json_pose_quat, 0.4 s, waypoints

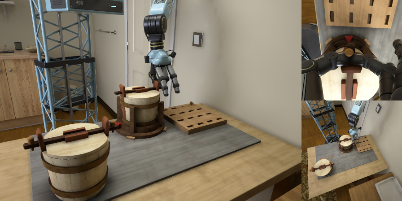R 558 93 198, 9 7 -99, 93 -36 6, 0, tips 0 -15 156, 30 95 176, 0 5 158, -30 96 176. Base. Camera 1129 -683 471, -59 73 -34, 77 63 3
{"arm": {"position": [0.558, 0.093, 0.198], "rotation": [0.003, -0.821, -0.568, -0.056], "gripper": 0.000, "thumb": [0.000, -0.015, 0.156], "index": [0.030, 0.095, 0.176], "middle": [0.000, 0.005, 0.158], "ring": [-0.030, 0.096, 0.176]}, "base": [0.000, 0.000, 0.000]}

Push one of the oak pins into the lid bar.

{"arm": {"position": [0.558, 0.093, 0.197], "gripper": 0.024, "thumb": [0.000, -0.027, 0.158], "index": [0.030, 0.118, 0.163], "middle": [0.000, 0.025, 0.160], "ring": [-0.030, 0.118, 0.164]}}
